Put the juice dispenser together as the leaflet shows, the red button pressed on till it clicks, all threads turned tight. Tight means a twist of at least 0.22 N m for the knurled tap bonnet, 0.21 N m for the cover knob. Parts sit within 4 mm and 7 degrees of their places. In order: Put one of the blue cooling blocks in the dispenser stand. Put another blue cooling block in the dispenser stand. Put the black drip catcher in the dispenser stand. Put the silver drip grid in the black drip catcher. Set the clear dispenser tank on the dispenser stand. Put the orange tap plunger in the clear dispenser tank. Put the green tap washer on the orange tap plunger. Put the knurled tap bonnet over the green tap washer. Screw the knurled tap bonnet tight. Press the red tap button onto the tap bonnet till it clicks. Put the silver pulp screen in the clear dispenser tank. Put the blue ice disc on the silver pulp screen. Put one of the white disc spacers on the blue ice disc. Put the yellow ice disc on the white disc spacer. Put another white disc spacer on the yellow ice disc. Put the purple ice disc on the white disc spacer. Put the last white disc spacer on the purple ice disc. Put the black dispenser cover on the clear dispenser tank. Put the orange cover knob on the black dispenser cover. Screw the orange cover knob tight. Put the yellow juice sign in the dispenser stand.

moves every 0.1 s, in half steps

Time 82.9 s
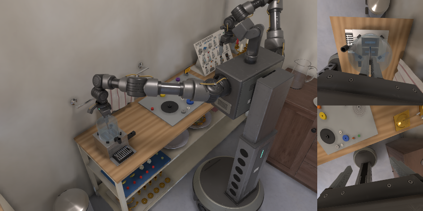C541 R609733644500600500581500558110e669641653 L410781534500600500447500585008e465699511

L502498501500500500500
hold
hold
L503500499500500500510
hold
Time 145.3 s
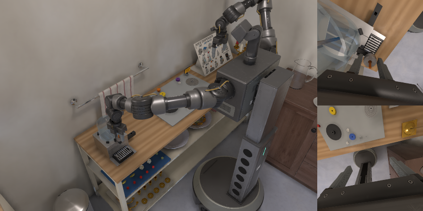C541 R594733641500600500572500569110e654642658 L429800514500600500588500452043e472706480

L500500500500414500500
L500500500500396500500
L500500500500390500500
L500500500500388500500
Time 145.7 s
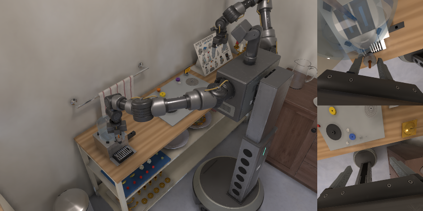C541 R594733641500600500572500569110e654642658 L429800515500600500597500525043e473708479

L500500500500390500500
L500500500500390500500
L500500500499390502500
L500500500500390500500
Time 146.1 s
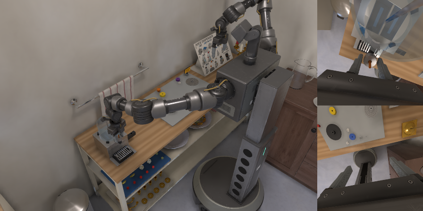C541 R594733641500600500572500569110e654642658 L429800514500600500549500587043e473711478

L500500500500390500500
L500500500500390500500e502500501
L500500500500390500500
L502498501500388500500e502496501
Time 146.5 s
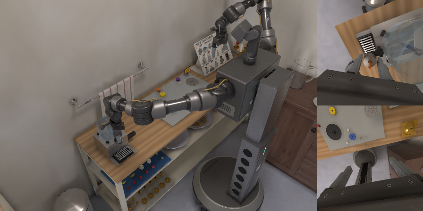C541 R594733641500600500572500569110e654642658 L429800514500600500470500595043e473712477

L503500499498390499500
L500498500500392500500
L500500500500390500500e502498501
L500500500500390500500
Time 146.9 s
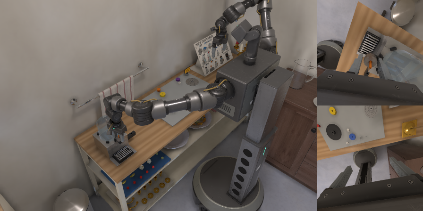C541 R594733641500600500572500569110e654642658 L429800514500600500411500545043e473712477

L499498502500390500500
Re499500502 L501500498500388500500e499498502
L500500500500388500500
L502498501500390500500
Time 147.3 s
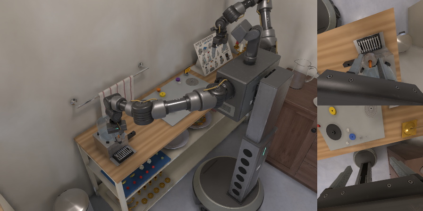C541 R594733641500600500572500569110e653642658 L429800514500600500406500467043e473712478

Re502500501 L501500498500390500500e499496502
L500500500500390500500
L499498502500390500500
Re502500501 L503500499500388500500e499500502
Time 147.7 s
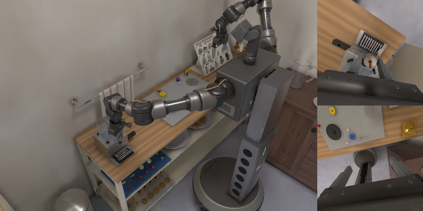C541 R594733641500600500572500569110e653642658 L429800514500600500459500409043e473713478

L500500500500398500500
L500500500500436500500
L500500500500476500500
hold
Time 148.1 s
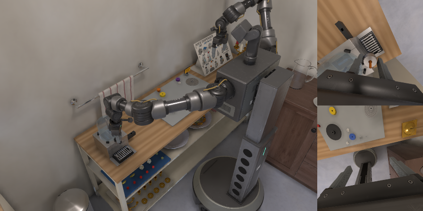C541 R594733641500600500572500569110e653642658 L429800514500600500497500400043e473712478

L500500500500500500460
L501500498500500500460
L501500498500500500460
hold
L500500500500502500500
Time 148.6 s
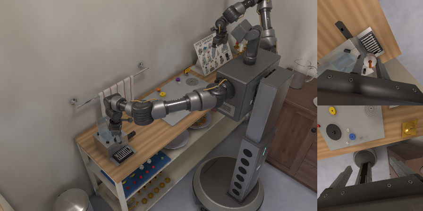C541 R594733641500600500572500569110e653642658 L429800514500600500497500400033e473712478

L500500500500516500500
L502502501500536500500
L502502501500566500500e501490503
L500502500500592500500
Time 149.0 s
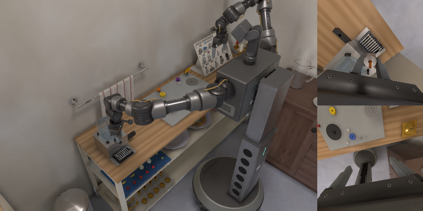C541 R594733641500600500572500569110e653642658 L429800514500600500471500404033e473712478

L500502500500604500500
L500502500500606500500
L500502500500608500500e499486504
L500502500500608500500
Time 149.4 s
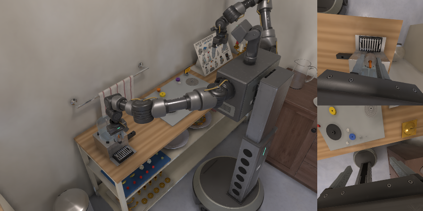C541 R594733641500600500572500569110e653642658 L429800514500600500413500452033e473710478

L500502500500606500500
L500502500500606500500
L500502500500608500500
L500500500500608500500
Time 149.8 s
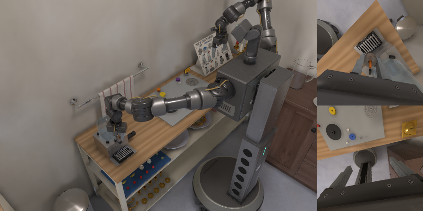C541 R595733641500600500572500569110e653642658 L429800514500600500404500526033e473708479

L500500500500610500500
L500500500500608500500e500500500
L500500500500608500500
L500500500500608500500
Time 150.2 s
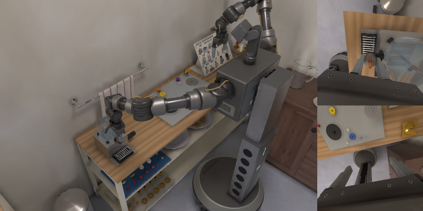C541 R594733641500600500572500569110e653642658 L429800514500600500451500587033e473707479

L500500500500608500500e500500500
L500500500500608500500
L500500500500608500500
L500500500500608500500e499506502
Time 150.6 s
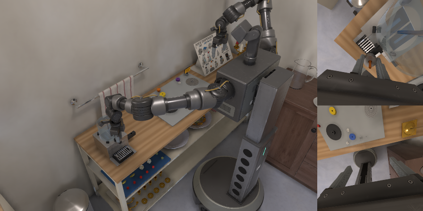C541 R594733641500600500572500569110e654642658 L429800514500600500527500596033e473707479

L502500501500606500500
L500500500500606500500
L500500500500608500500e500500500
L500500500500608500500
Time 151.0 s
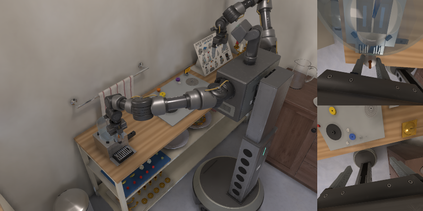C541 R594733641500600500572500569110e653642658 L429800514500600500587500549033e472707479

L500500500500608500500
L500500500500606500500e501502496
L500500500500606500500
L500500500500600500500
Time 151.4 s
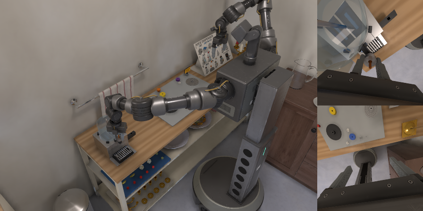C541 R594733641500600500572500569110e654642658 L429800514500600500596500474033e472708479

L500500500500564500500
L502500501500524500500
hold
hold
